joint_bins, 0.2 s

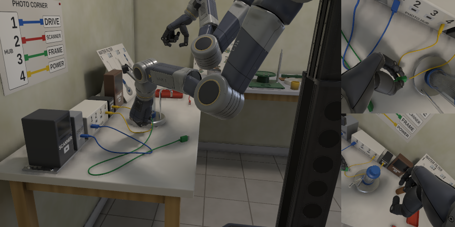R joints -34 51 68 130 -27 -115 -58, 393 -281 309, 0 0 -100, 100 0 0, 17, tips 17 24 106, 17 70 107, 6 44 74, -10 40 66, -21 39 60. L joints 12 32 -58 72 38 -69 97, 470 -71 71, -22 -78 -59, -53 -41 74, 5, tips 14 -35 124, 24 -55 125, 4 -56 125, -10 -43 56, -22 -42 50. Torso joints 667. Base. Camera 258 886 433, 12 -93 -33, -99 -13 2

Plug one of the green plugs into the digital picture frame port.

128 128 128 128 128 128 128 46 128 128 128 128 128 128 128 128 128 128 128 128 128 128 128 123 126 141 119 135 134 152 0 128 128 128 128 128 128 128 128 128 128 128 128 128 128 128 128 128 128 128
